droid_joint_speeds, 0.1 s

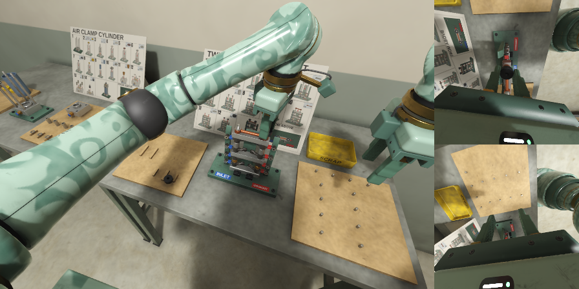R joints 90 46 -69 111 143 -137 31, 444 -210 225, 0 0 -100, -100 7 0, 50. L joints 84 2 -60 75 132 -153 -161, 511 -1 212, 0 0 -100, -94 33 0, 27. Torso joints 336. Base. Camera 144 22 523, 66 19 -72, 27 -96 0

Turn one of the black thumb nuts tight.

[0.01, -0.01, -0.01, 0.00, 0.00, 0.00, 0.01, 0.54, 0.27, 0.20, -0.45, 0.07, -0.18, 0.82, 1.63, 0.62, 0.000, 0.000, 0.000, 0.00]
